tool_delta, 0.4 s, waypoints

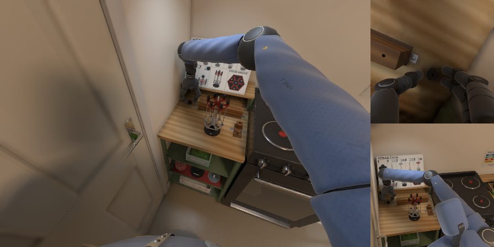R 34 616 842, 0 100 0, -100 0 0, 42, tips 0 -33 177, 15 32 178, -15 31 178. Base. Camera 655, 0 72 70, 100 0 0

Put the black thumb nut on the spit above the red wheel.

R498498513500500500499t500502500i500498500m500498500 B500500500
